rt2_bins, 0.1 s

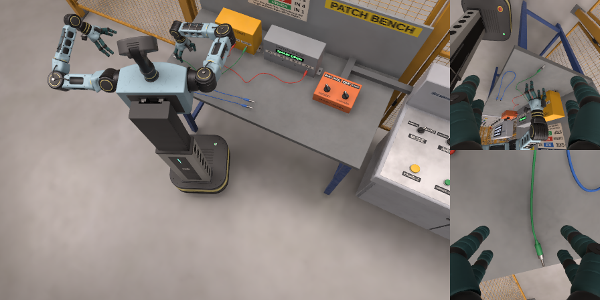R 444 -29 986, 0 0 -100, -74 67 0, 90, tips 19 -53 131, 19 53 131, -19 53 131, -19 -54 131. L 365 333 1203, 2 -52 -85, 100 4 0, 112, tips 19 66 131, 19 -66 131, -19 -66 131, -19 66 131. Base. Camera -737 -539 2659, 32 13 -94, 6 -99 -12

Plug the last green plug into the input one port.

0 129 139 122 127 128 142 49 128 128 128 128 128 128 128 128 128 128 128 128 128 128 128 128 128 128 0 128 128 128 128 128 128 128 128 128 128 128 128 128 128 128
